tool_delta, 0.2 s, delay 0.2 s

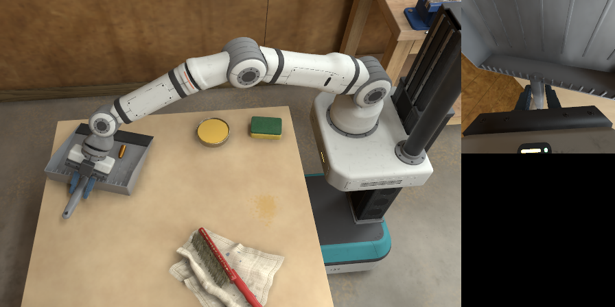R -409 967 551, -43 77 -47, 90 38 -20, 28. Camera 1014, 0 82 57, 100 0 0

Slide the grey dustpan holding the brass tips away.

R501500502500499499472
